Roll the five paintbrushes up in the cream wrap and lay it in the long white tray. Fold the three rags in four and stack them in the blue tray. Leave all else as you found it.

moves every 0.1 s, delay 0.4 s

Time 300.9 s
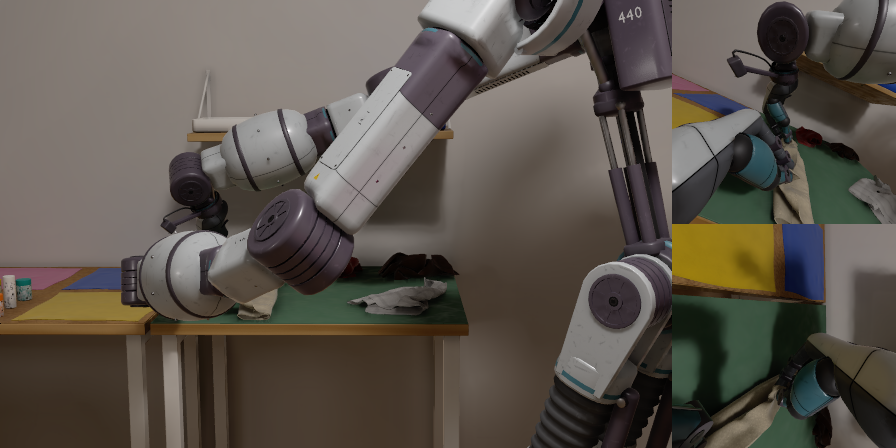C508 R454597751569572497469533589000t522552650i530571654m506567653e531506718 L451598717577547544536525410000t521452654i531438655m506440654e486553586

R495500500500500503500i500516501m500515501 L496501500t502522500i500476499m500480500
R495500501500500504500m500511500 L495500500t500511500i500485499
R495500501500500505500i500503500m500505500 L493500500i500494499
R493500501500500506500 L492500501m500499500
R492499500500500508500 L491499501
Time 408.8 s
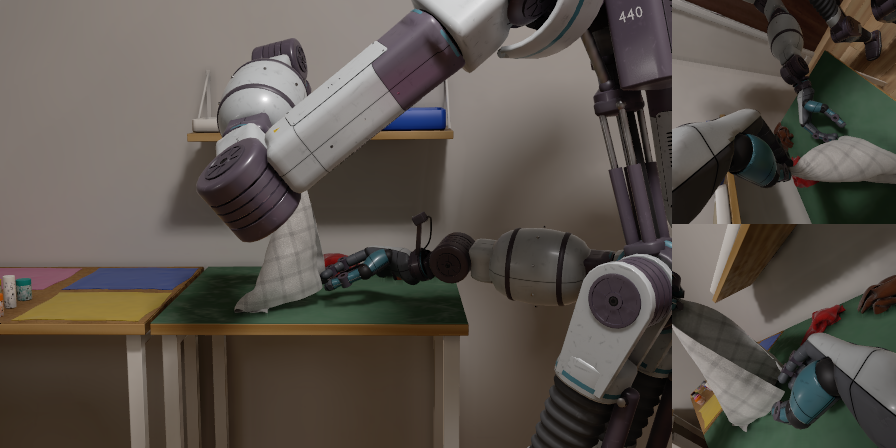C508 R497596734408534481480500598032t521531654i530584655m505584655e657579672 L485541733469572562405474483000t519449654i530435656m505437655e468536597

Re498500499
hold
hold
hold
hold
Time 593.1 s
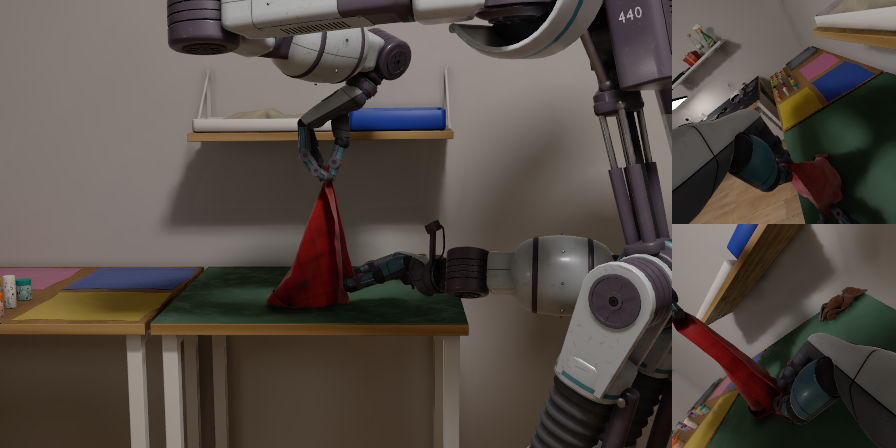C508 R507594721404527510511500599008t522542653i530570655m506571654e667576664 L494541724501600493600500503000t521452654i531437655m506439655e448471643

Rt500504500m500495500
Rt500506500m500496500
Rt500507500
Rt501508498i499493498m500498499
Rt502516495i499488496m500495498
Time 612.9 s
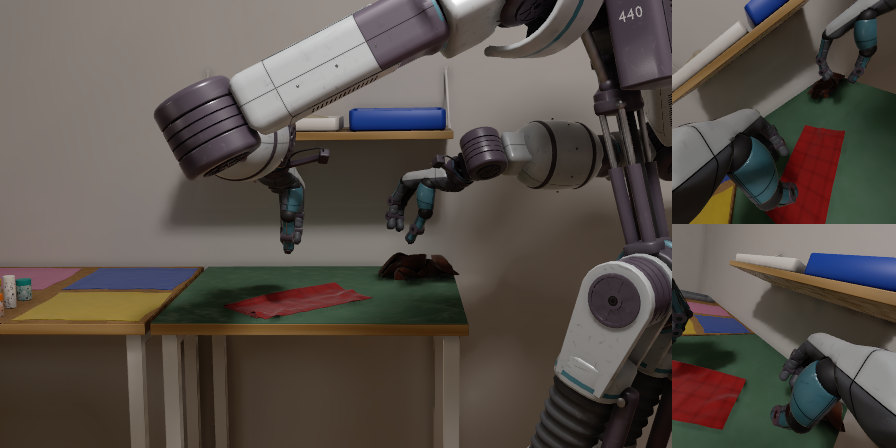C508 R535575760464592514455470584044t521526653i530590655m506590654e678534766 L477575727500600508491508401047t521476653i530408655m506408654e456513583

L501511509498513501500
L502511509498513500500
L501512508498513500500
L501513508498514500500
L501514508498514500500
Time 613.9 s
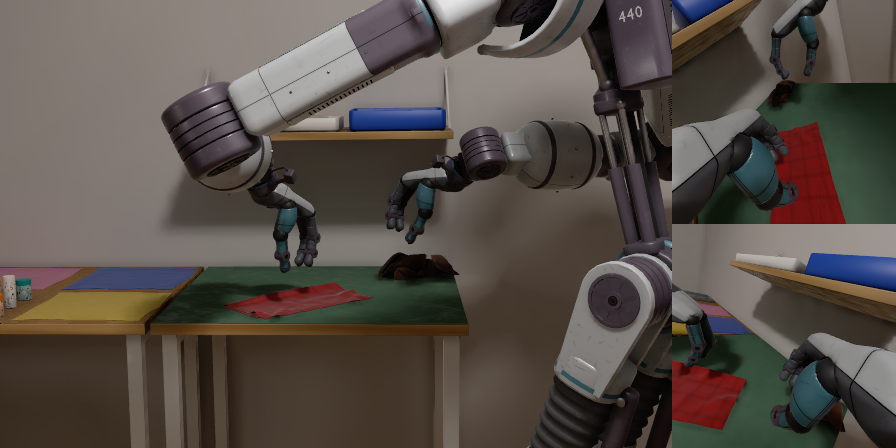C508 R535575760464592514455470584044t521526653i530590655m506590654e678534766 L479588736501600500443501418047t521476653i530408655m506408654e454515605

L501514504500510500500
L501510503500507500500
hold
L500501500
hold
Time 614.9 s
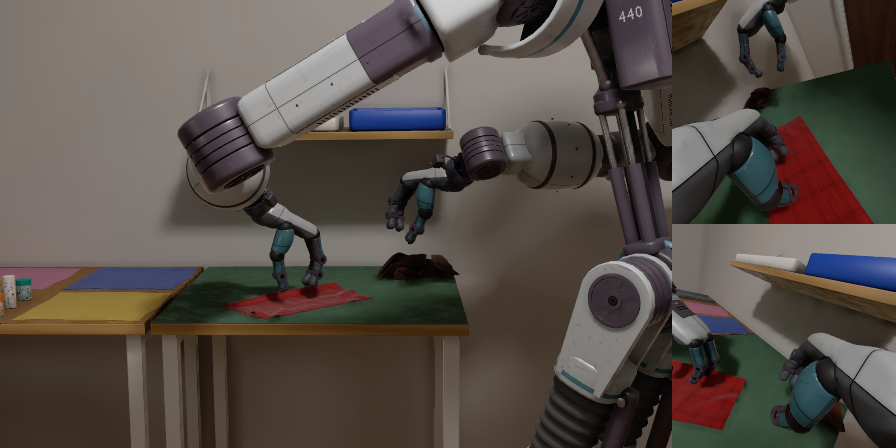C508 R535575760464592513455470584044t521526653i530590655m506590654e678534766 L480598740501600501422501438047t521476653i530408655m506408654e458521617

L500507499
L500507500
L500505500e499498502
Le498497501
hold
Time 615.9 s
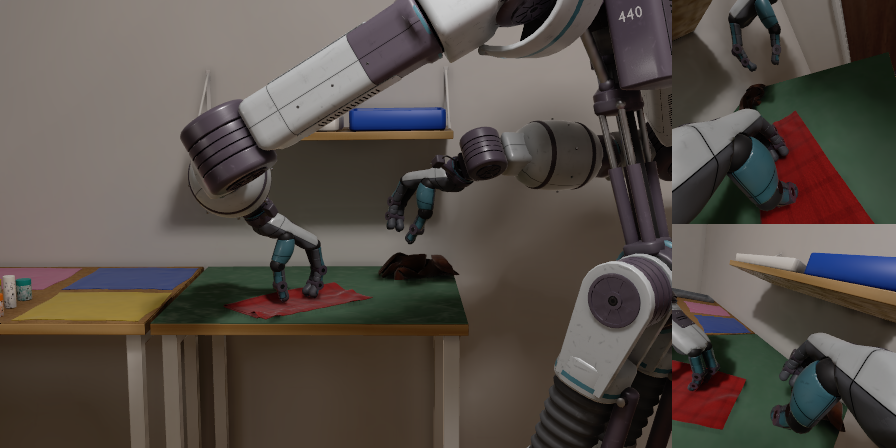C508 R535575760464592513455470584044t521526653i530590655m506590654e678534766 L480604740500600500421500439047t521476653i530408655m506408654e459522618

L500503500
L500503500
L500504500
L500504500
L499505500
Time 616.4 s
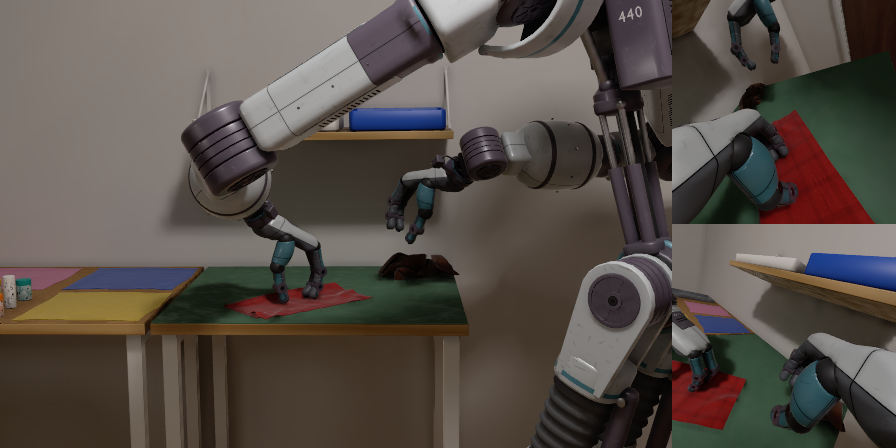C508 R535575760464592513455470584044t521526653i530590655m506590654e678534766 L480605740500600500421500439047t521476653i530408655m506408654e459523618

hold
hold
Lt500496500i500503500m500503500
L499504500t500494500i500505500m500504500
L499503499m500504500
Li500505500m500504500
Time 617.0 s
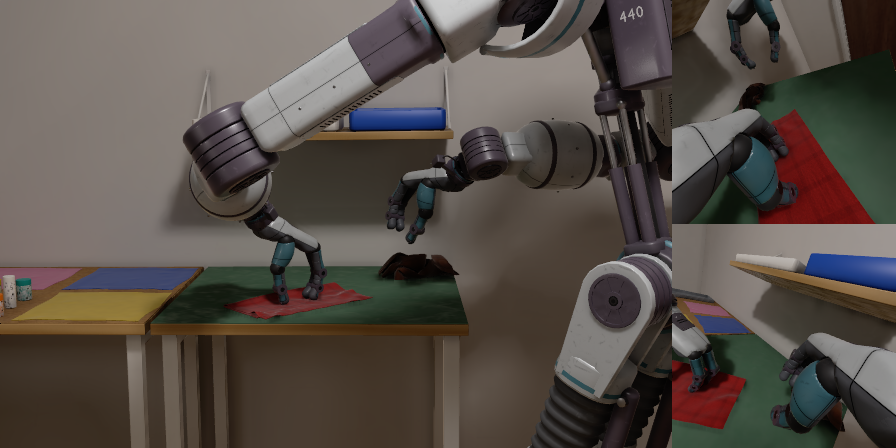C508 R535575760464592513455470584044t521526653i530590655m506590654e678534766 L480605740500600500421500438048t522476653i530408655m506408654e460523619

Lt500496500i500505500m500504500
L500503500t500496500i500505500m500504500
Li500505500m500504500
Lt500496500i500505500m500504500
L499504499t500496500i500505500m500504500
Lt500495500i500506500m500504500
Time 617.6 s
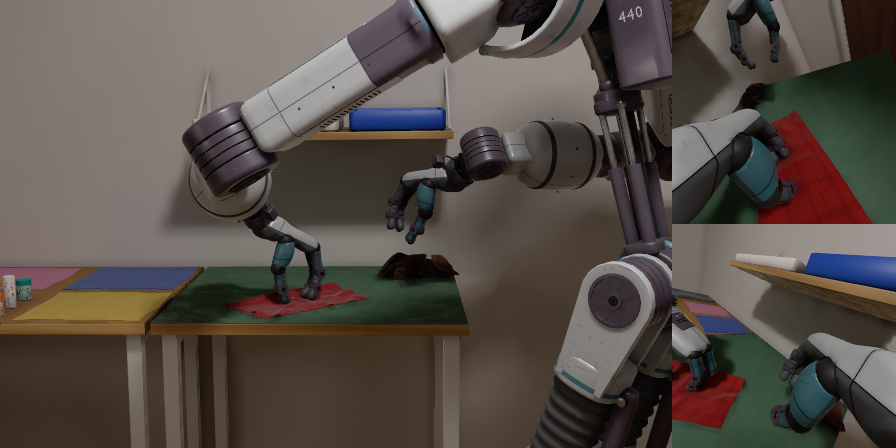C508 R535575760464592513455470584044t521526653i530590655m506590654e678534766 L479605740500600500421500438037t521471653i530413655m506414654e459523619

Lt500495500i500506500m500504500
Lt500495500i500506500m500504500
Lt500494500i500506500m500504501
L500503499t500494500i500506500m499504501
Lt500494500i500506500m499505500
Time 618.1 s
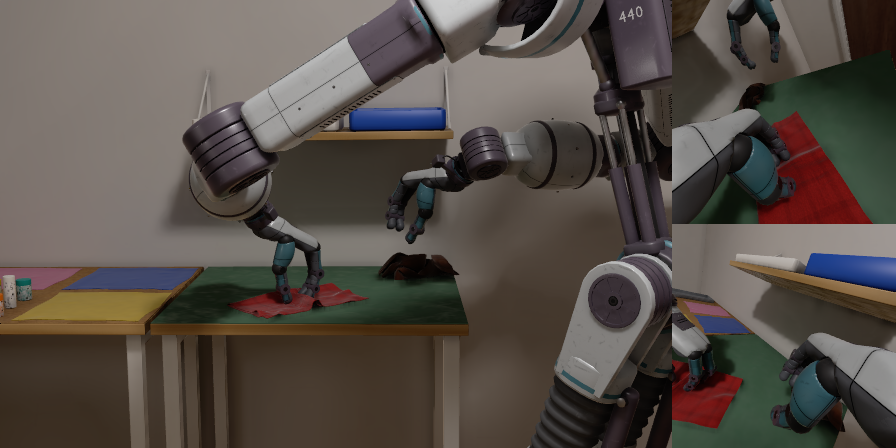C508 R535575760464592514455470584044t521526653i530590655m506590654e678534766 L480605740500600500421500438027t521467653i530419655m506419654e460523619

Lt500494500i500507500m500506500
L499504500t501494500i500507500m500506500
Lt500493499i500507499m500505500
Lt500493499i500508499m500506500
L500504499t500493499m500506500
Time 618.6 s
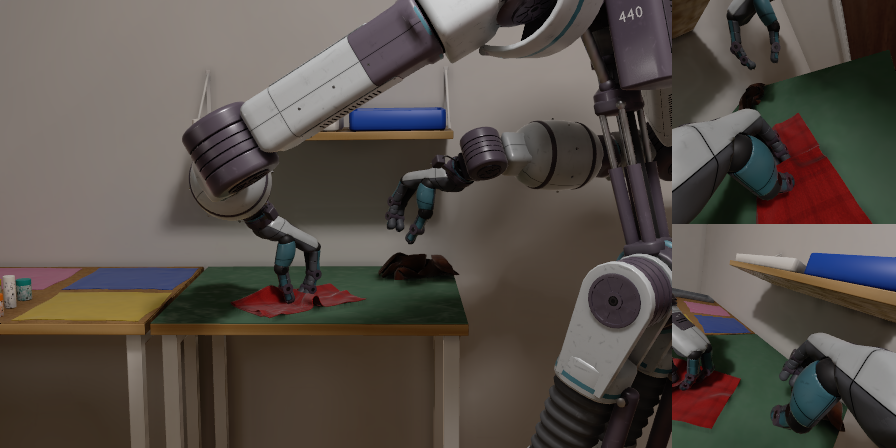C508 R535575760464592513455470584044t521526653i530590655m506590654e678534766 L480605740500600500421500438013t521461654i530428655m506426655e460523619

L500503499t500493500i500505499m500506500
Lt500496499m500502499
Lt501488496i499508497m500504497
Lt502480493i499512495m501507496
Lt503476492i499515494m501509496
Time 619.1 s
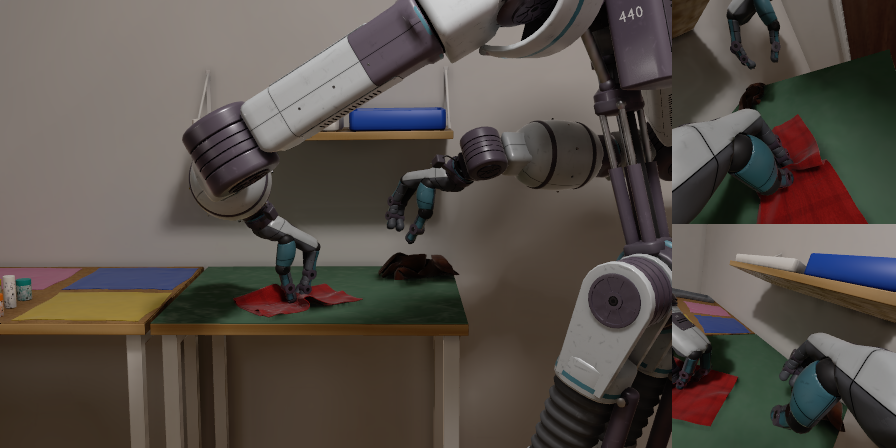C508 R535575760464592514455470584044t521526653i530590655m506590654e678534766 L479605740500600500421500438001t521456654i530436655m506434655e460523619

L500504500m501508497
hold
hold
hold
hold
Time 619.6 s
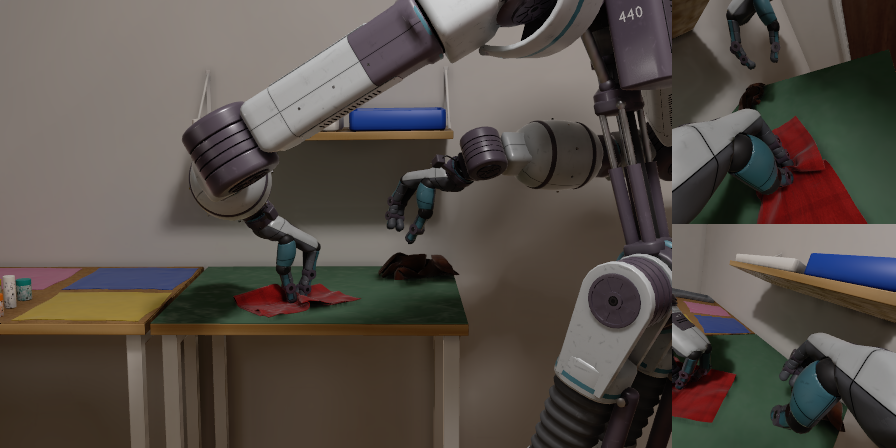C508 R535575760464592514455470584044t521526653i530590655m506590654e678534766 L479605740500600500421500439000t521455654i530436655m506436655e459523619

hold
hold
hold
hold
L500503499
hold
L499504499
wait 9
L500501500
L500498499
L499493499
L499488500
L500485500
L501486500499500500500
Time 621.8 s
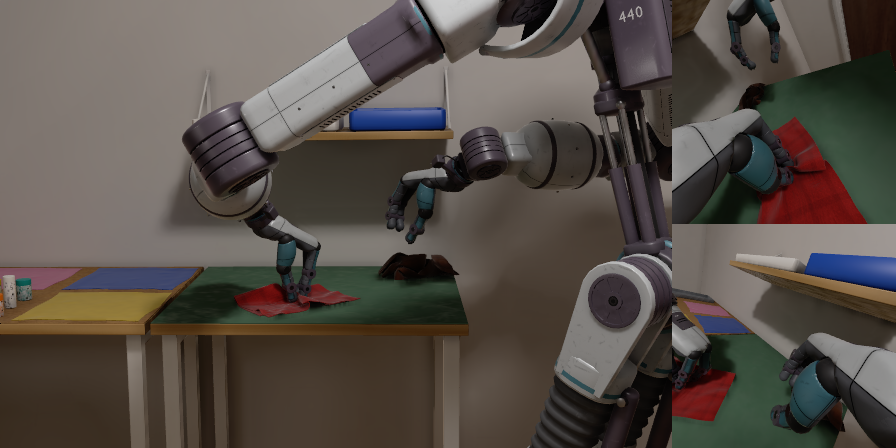C508 R535575760464592513455470584044t521526653i530590655m506590654e678534766 L480605740500600500421500439000t521455654i531437655m506437655e459523619

L501486500
L501487500
L500490500
L500493500
L500496500
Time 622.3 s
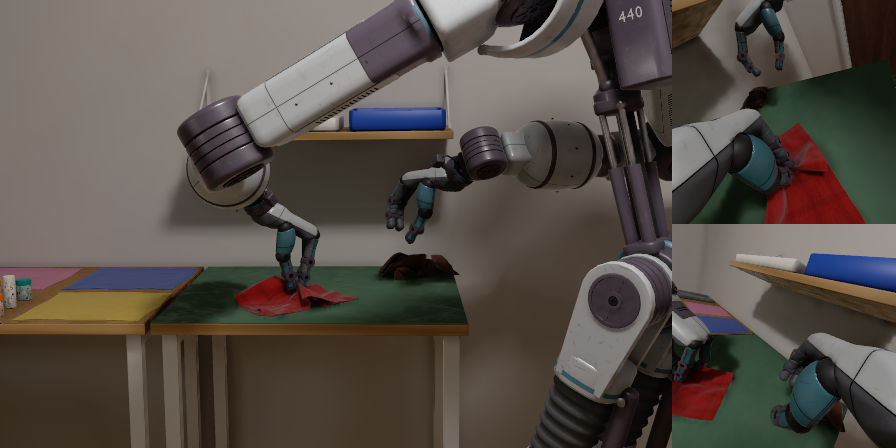C508 R535575760464592514455470584044t521526653i530590655m506590654e678534766 L479598740500600499421499438000t521454654i531437655m506438654e458521618

hold
hold
hold
hold
L500496500
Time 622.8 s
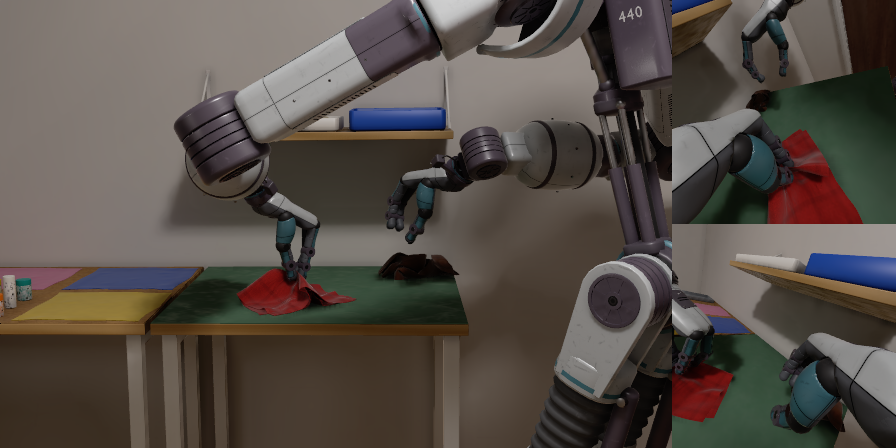C508 R535575760464592513455470584044t521526653i530590655m506590654e678534766 L479593740500600499421499438000t521454654i531437655m506438654e457519617

L500491500
L500486499
L500483499e494490497
L500480500
L501478500
L501479500501500500500
L500479500
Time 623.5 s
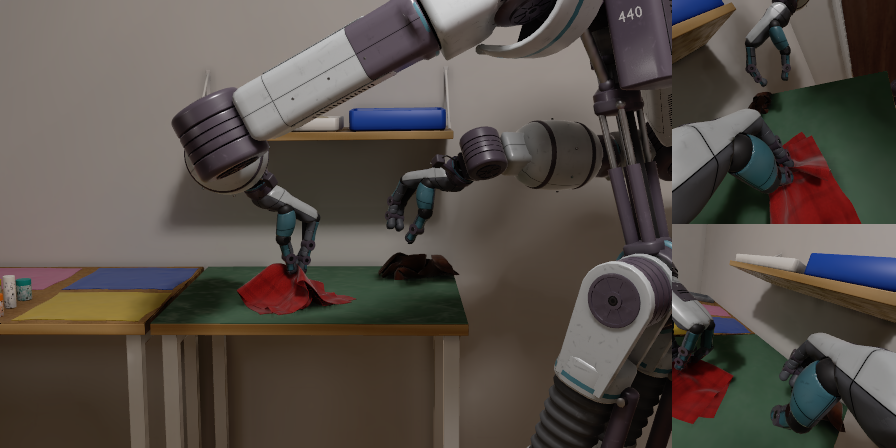C508 R535575760464592513455470584044t521526653i530590655m506590654e678534766 L479589739500600499421499438000t521454654i531437655m506438654e456517617

L500480499500499500500
L501480499
L503479499500499499500
L504479499500498499500
L504479499500498500500e495489497
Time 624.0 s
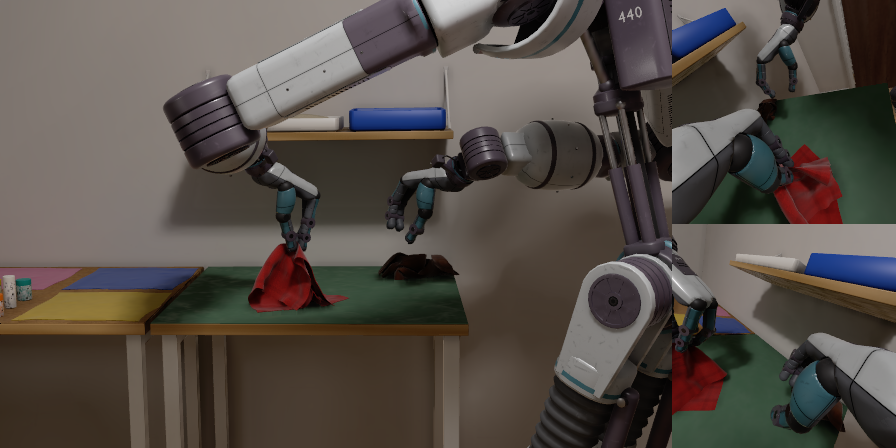C508 R535575760464592513455470584044t521526653i530590655m506590654e678534766 L480577739499600500421500438000t521454654i531437655m506438654e453512615

L505480498500498500500e495488497
L506480498500498500500
L506482498499498500500
L505486499
L504490499500499499500
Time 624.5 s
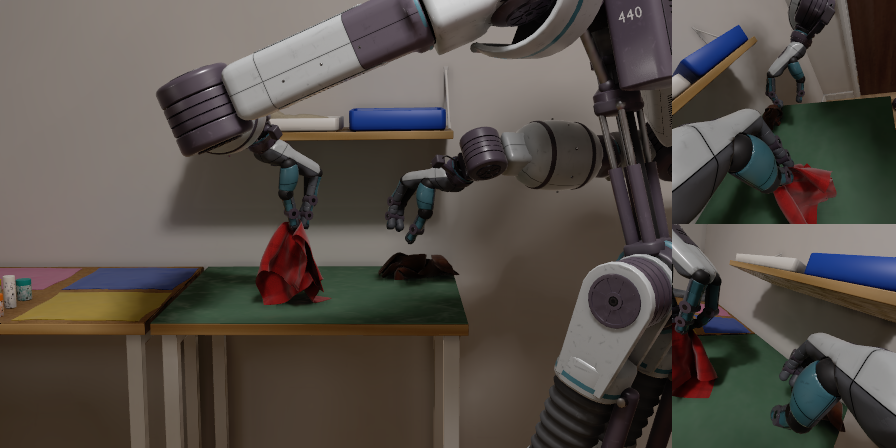C508 R535575760464592513455470584044t521526653i530590655m506590654e678534766 L481566739500600500423500436000t521454654i531437655m506438654e451508613

hold
L500498500
hold
hold
hold
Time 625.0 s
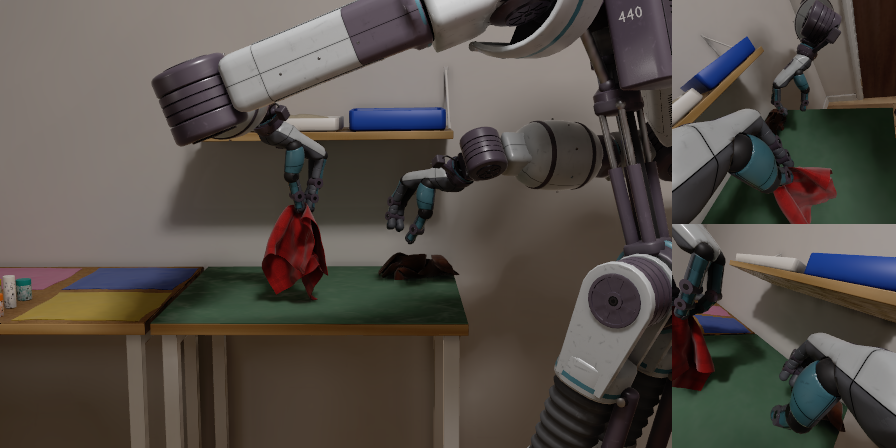C508 R535575760464592513455470584044t521526653i530590655m506590654e678534766 L484558738500600500425500433000t521454654i531437655m506438654e450504612

hold
hold
hold
hold
hold
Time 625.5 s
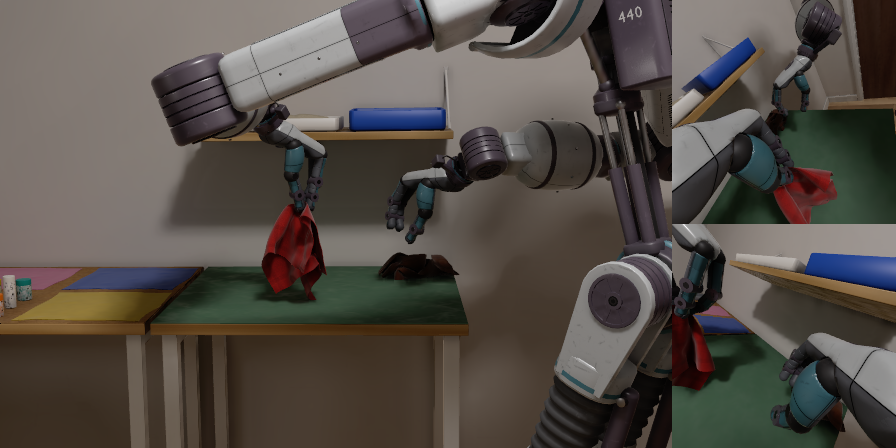C508 R535575760464592513455470584044t521526653i530590655m506590654e678534766 L484558738500600500425500433000t521454654i531437655m506438654e449504612

hold
hold
hold
hold
hold
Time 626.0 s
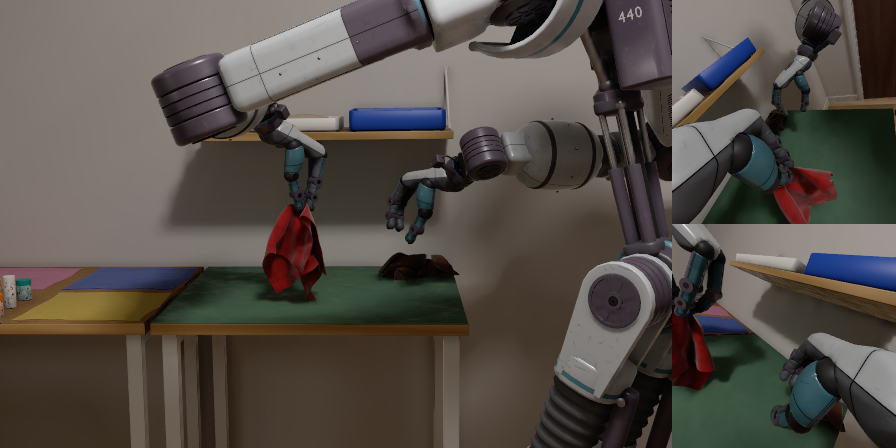C508 R535575760464592513455470584044t521526653i530590655m506590654e678534766 L484558738500600500425500433000t521454654i531437655m506438654e449504612

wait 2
R500500498499501501500t500504500i500497500m500497500 L500499499500497500500
R499500496497501503500t500506500i500495500m500495500 L500497497500494500500
R498500493495501505500i500495500 L500495494500491500500
R498499491494502507500t500501500i500499500m499500500 L500494493500489500500
R498499489494503507500t501506499i500496499m500498500 L500494492500488500500
R498500489493503507500t500499500i500499500m500500501 L500494492501487500500
R497500490493502508500t501505499i500496499m500497499 L500494492501486500500
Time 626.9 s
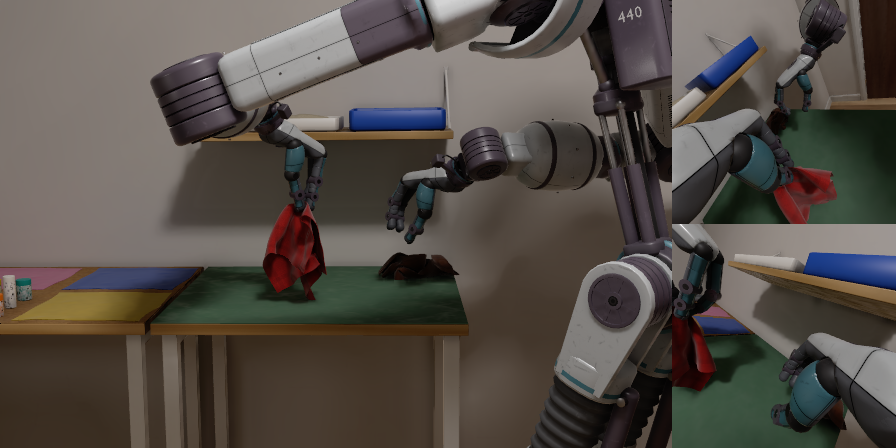C508 R535575759462592512457471585039t521529653i530588655m506588654e678534765 L484557737500600500428500430000t521454654i531437655m506438654e449504611

R497500490493502508500t500498501i500501501m500499500 L500494492500486500500
R497500490493503508500e505504493 L500494493500487500500e498493486
R497500491492503508500 L500495493500487500500
R496500491492502508500 L500495493500487500500
R496501491493502508500 L500496493500486500500
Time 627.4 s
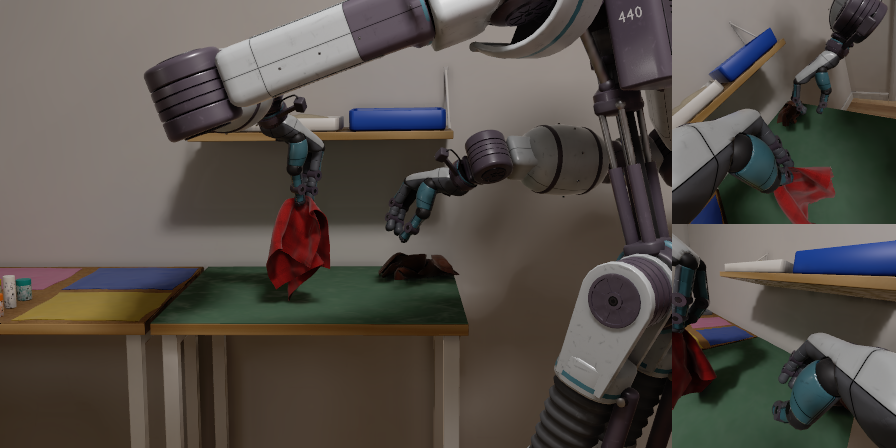C508 R533575753450587503464476590031t521533653i530584654m506585655e681537761 L484554733500600500447500415000t521454654i531437655m506438654e449502602

R496501490493503508500 L499496493500486500500
R496500491493503508500 L500496493500487500500
R496500491494502508500 L500497494500487500500
R496501491495502507500 L499498494500486500500
R496501492496502507500e501507491 L500499494500486500500
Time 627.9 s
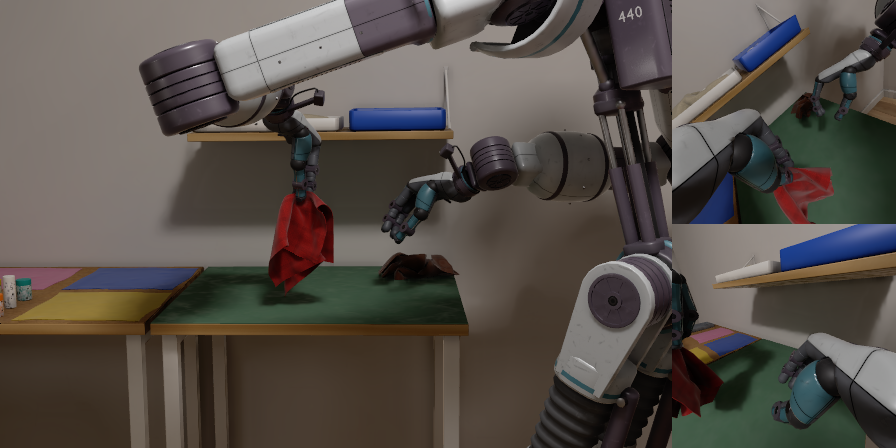C508 R530574748437578494471484595033t521531654i530585655m506585654e683540756 L483551730500600500471500404000t521454654i531437655m506438654e448500595

R495500491497501507500e501507491 L500498494500487500500
R494501492497501506500 L500498495500487500500
R494501492497501506500 L500498495500487500500
R495501492498501507500 L500498494500486501500
R494500491498501507500 L500498494500486501500
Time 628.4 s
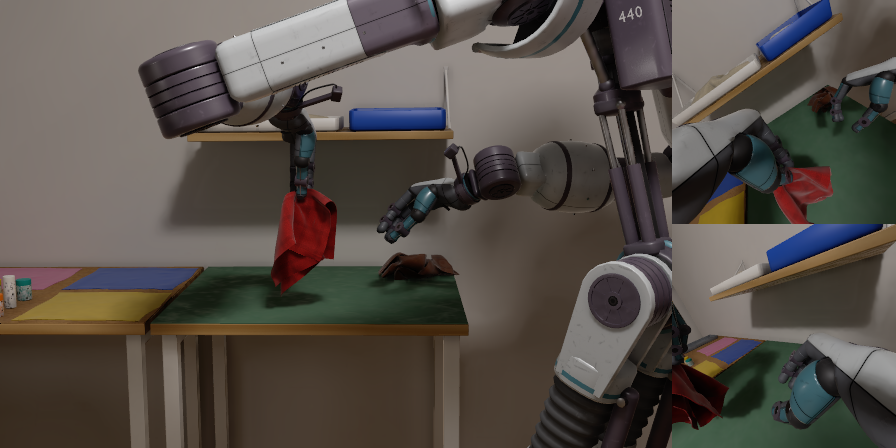C508 R527574743427567489477491597033t521531654i530585655m506585654e685545750 L483550726500600500496500400000t521454654i531437655m506438654e449501590

R494501491497501506500 L500499495499487500500e500501501
R494501492497502507500 L499499495499487500500
R494501493497502507500 L499499495500486500500
R493501492497501506500 L501499495500486500500
R493500492497501506500e497510488 L500498495500487500500
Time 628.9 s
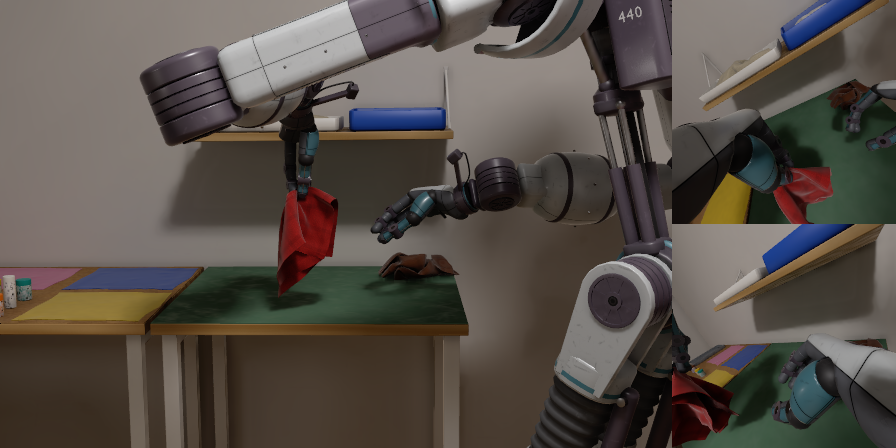C508 R524574738419557488480493598033t521531654i530585655m506585654e685551743 L483549723500600501522501403000t521454654i531437655m506438654e450503588

R493501492497501507500e497510486 L500499495499487500500
R493501493497501507500e497511483 L500500495499487501500
R492500494497502507500e497510483 L499499496500486501500
R493501493497502506500e496510483 L500500496500487500500
R493501494498501506500 L500499496499488500500
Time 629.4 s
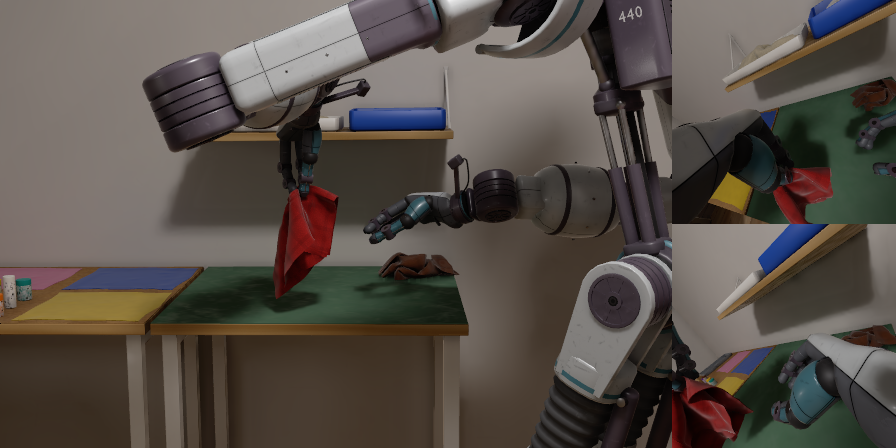C508 R520573734412546487483496599033t521531654i530585655m506585654e684556735 L483548720500600501546500411000t521454654i531437655m506438654e451505589

R494501495498501505500 L500501497499490500500
R496500497499501503500 L500500498500493501500
R498500498
R499500499500500501500 L500501500499499500500
R500500500
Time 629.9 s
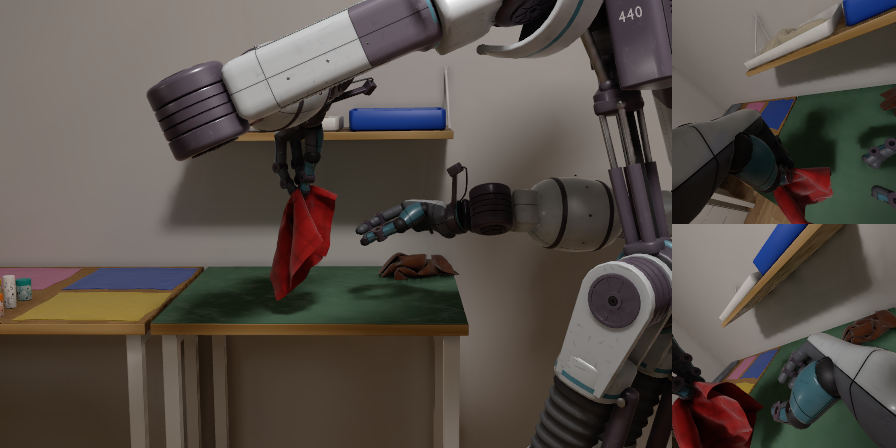C508 R515573730407535487486499599033t521531654i530585655m506585654e682562726 L482547718500600500567500426000t521454654i531437655m506438654e452508593

hold
hold
hold
hold
hold
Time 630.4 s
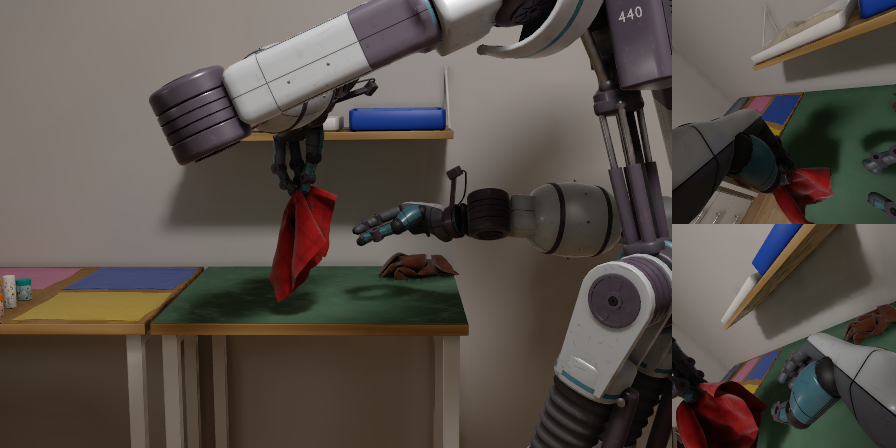C508 R514573729406531488487500599033t521531654i530585655m506585654e681564723 L482548717500600500572500430000t521454654i531437655m506438654e452509594

hold
hold
hold
Rt500502500i500498500
R497501501
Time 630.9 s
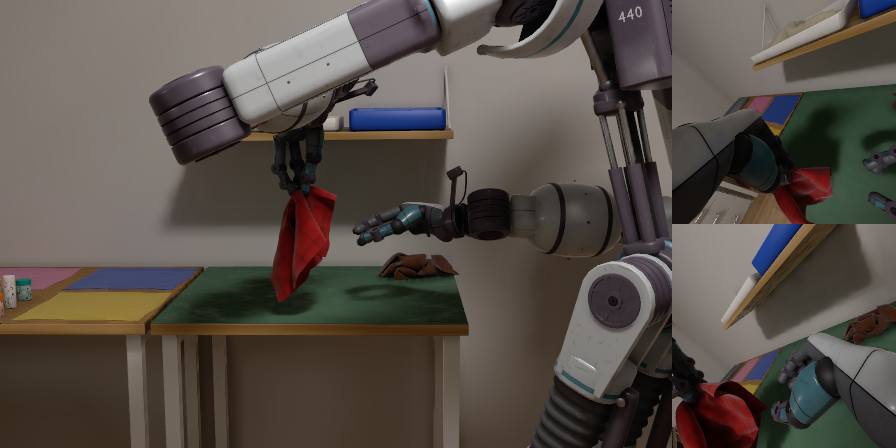C508 R514573729406531488487500599033t521531654i530585655m506585654e681564723 L482548717500600500572500430000t521454654i531437655m506438654e452509594

R494501502500499501500t500505499i500495499m500498500
R490502503499498501500t500502500i500498500
R487502504499498502500t500502500i500498500m500499500
R486502503500498502500t500505499i500496499m500499499
R486503503500498502500t500499500i501500500m500498500e488503504
R485503502499498502500t500499500i500501500e488503505
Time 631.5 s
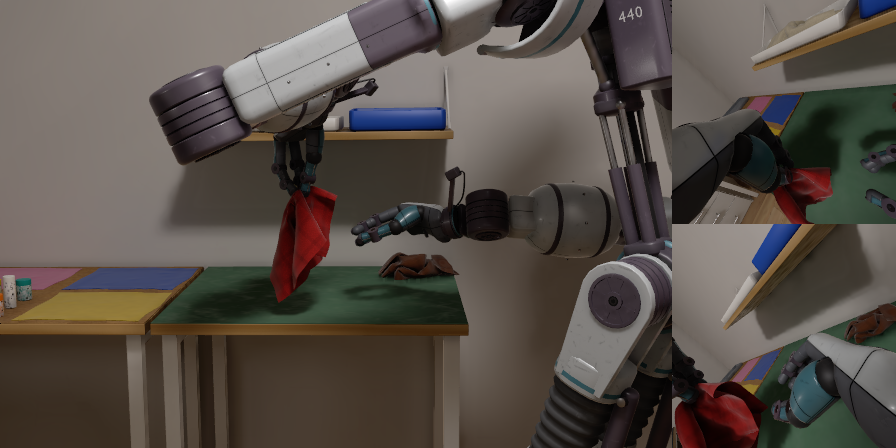C508 R513573730406531487486500599029t522534653i529582655m506584654e680564723 L482548717500600500572500430000t521454654i531437655m506438654e452509594

R485504502499498502500e488503502
R485503502500498502500i500501500 L500499500
R486504501500498502500
R486505500
R486503499
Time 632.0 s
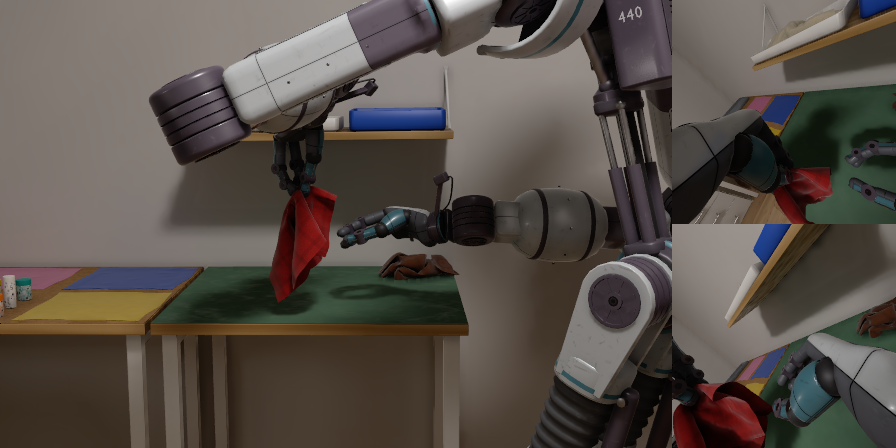C508 R505575731405527483482500598025t522536653i530580655m506582654e674566725 L482548717500600500572500430000t521454654i531437655m506438654e452509595

R485503498
R486504497e486504500
R486504497
R487503499
R490502499
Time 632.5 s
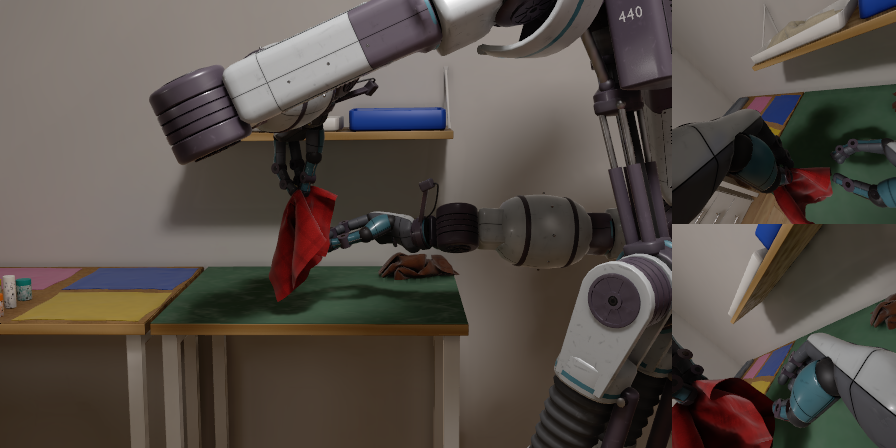C508 R497577732405524480480500598025t521535653i530581655m506581654e667568724 L482547717500600500572500430000t521454654i531437655m506438654e452509594

R493502499
hold
R499500500
hold
hold
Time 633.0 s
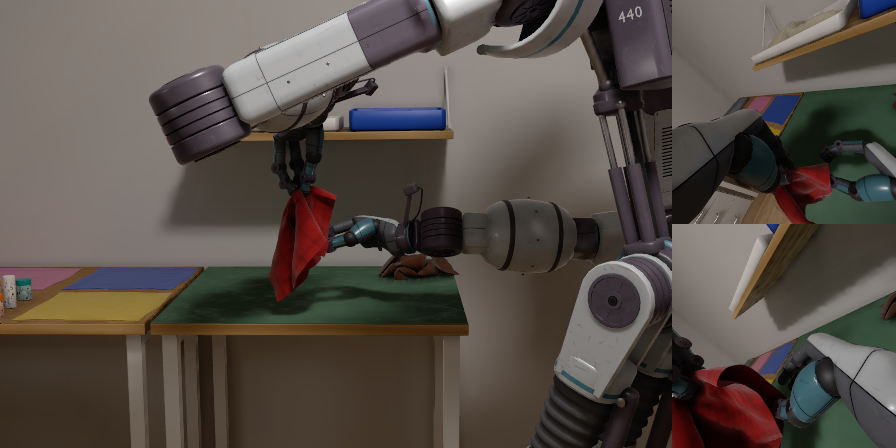C508 R490578731405524481480500598025t521535653i530581655m506581654e660571723 L482547717500600500572500430000t521454654i531437655m506438654e452509594

hold
R500500498t500503500i500497500m500497500
R500500497t500505500i500495500m500495500
R500500497i500495500m500495500
R499500497t500504500i500495500m500495500
R499501497t500504500i500495500m500495500
R500501497t500504500i500495500m500495500
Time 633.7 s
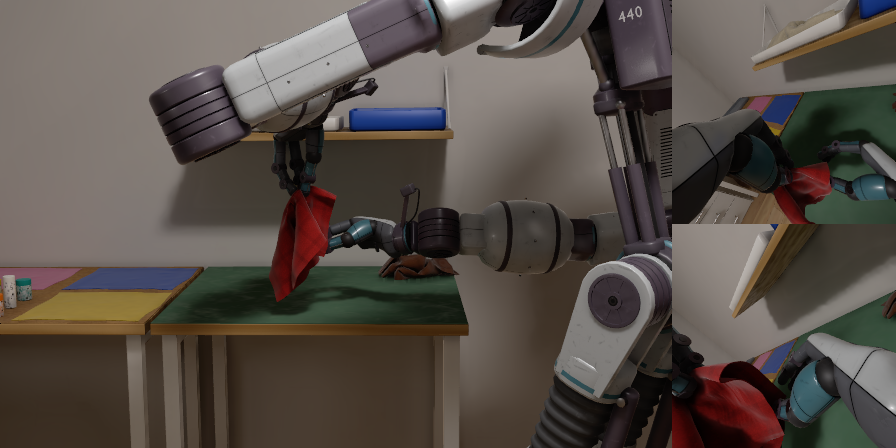C508 R489579730405524481480500598025t522536653i530581655m506581654e659571723 L482547717500600500572500430000t521454654i531437655m506438654e452509594

R500500498t500504500i500494500m500495500
Rt500504500i500494500m500495500
Rt500504500i500494500m500495500
Rt499504500i500494500m500495500
Rt499505500i500494500m500495500
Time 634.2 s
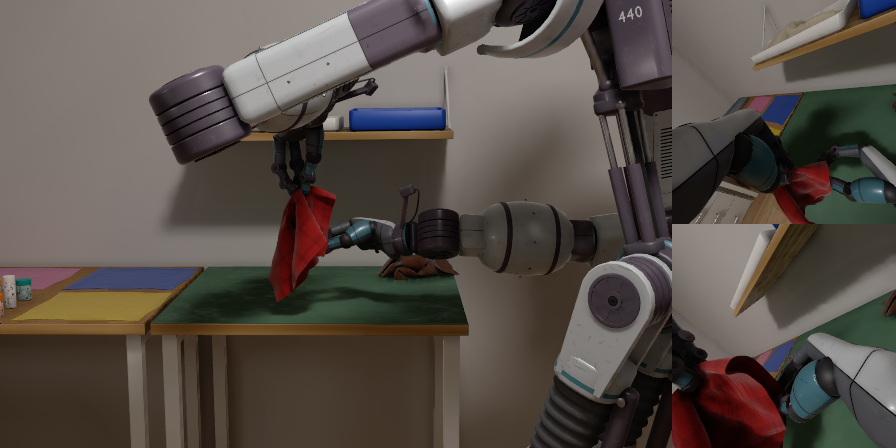C508 R489579729405524481480500598010t522542653i530573655m506572655e659572721 L482547717500600500572500430000t521454654i531437655m506438654e452509594

Rt500505500i500494499m500495500
Rt500506500m500495500
Rt501504499m500499500
Rt501511496i499491497m500497498
Rt502518494i499487495m500495497
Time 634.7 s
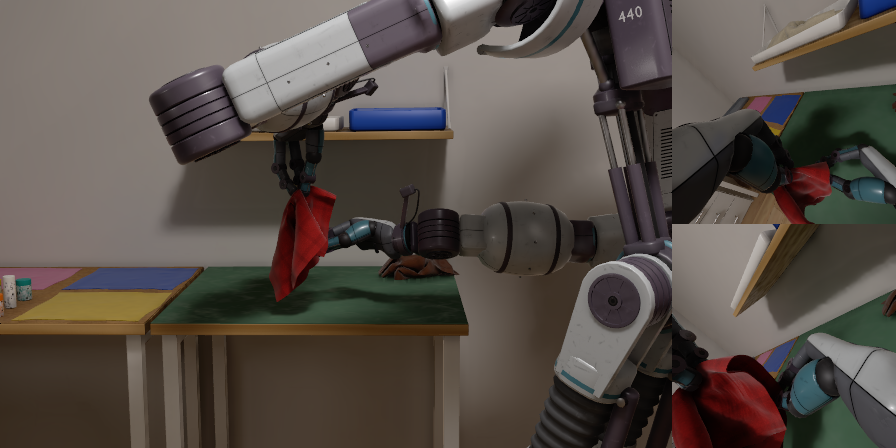C508 R489579729405524481480500598000t521547654i530566656m506565655e659572721 L482547717500600500572500430000t521454654i531437655m506438654e452509594

Rt503522492i499484494m501494497
hold
Ri498485494
hold
hold
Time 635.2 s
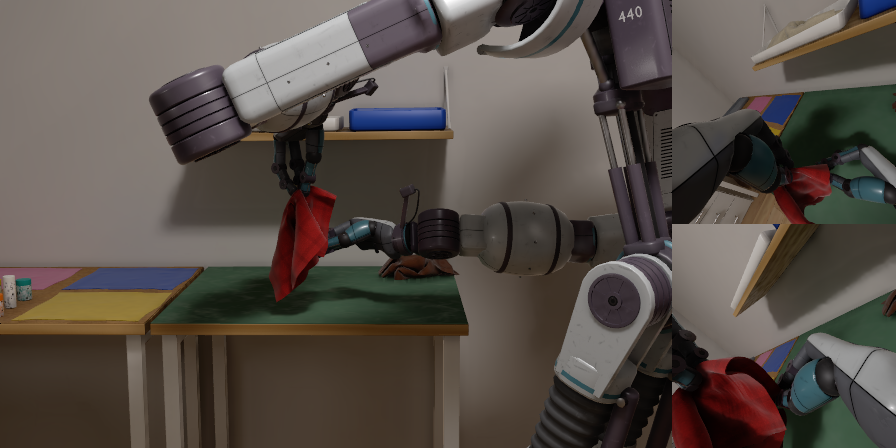C508 R489579729405524481480500598000t521549654i530563655m506559653e659572721 L482547717500600500572500430000t521454654i531437655m506438654e452509594

Rt503520493
hold
hold
hold
hold
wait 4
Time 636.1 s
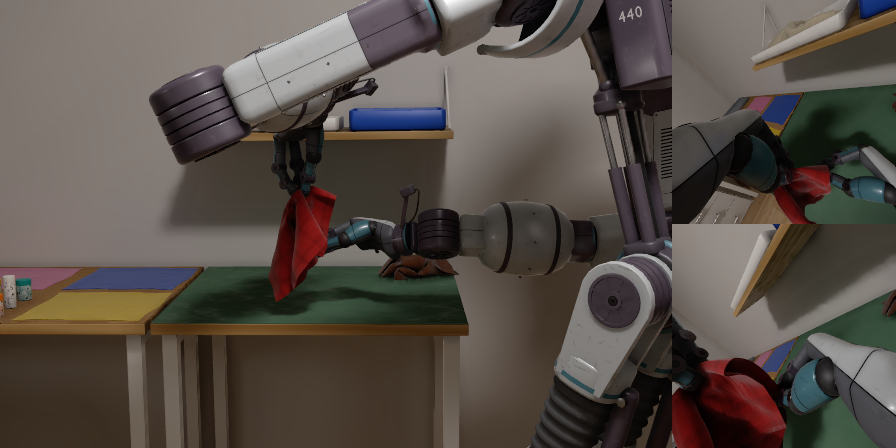C508 R489579729405524481480500598000t520550653i530563655m507559653e659572721 L482547717500600500572500430000t521454654i531437655m506438654e452509594

R503498502500499499500
R506496504501499497500
R509494507501499494500
R511494509501498493500e507483534
R513492510502497492500
R514492511502497491500
R513492510502497492500
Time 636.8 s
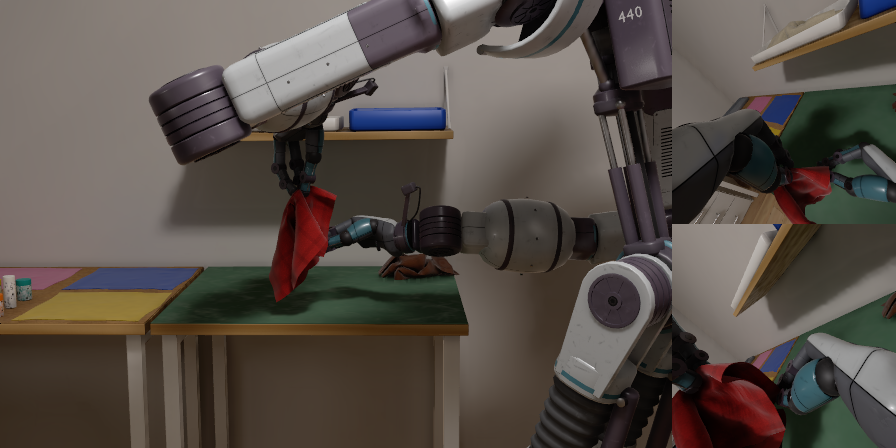C508 R490578729406526480479500598000t520550653i530563655m507559653e660570724 L482547717500600500572500430000t521454654i531437655m506438654e452509594

R512492509502498493500
R510493508502498494500
R507495505501498495500
R503498503
R501500501 L500500500
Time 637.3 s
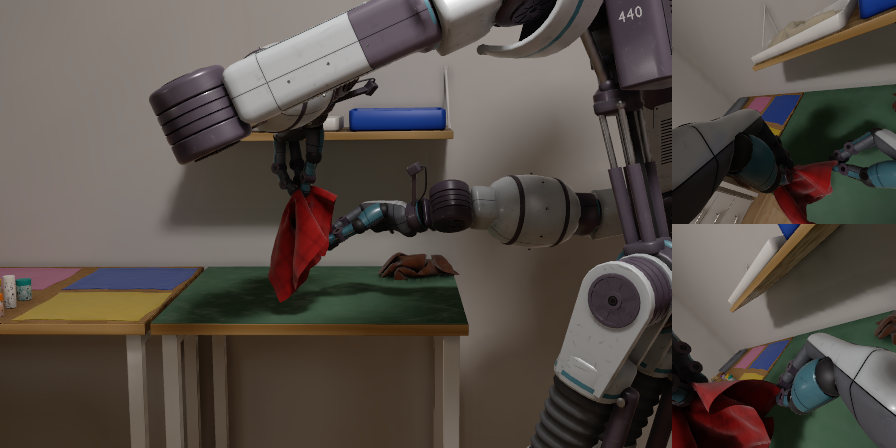C508 R497575734411540477475500597000t520550653i530563655m507559653e664561741 L482547717500600500572500430000t521454654i531437655m506438654e452509594

hold
hold
hold
hold
hold
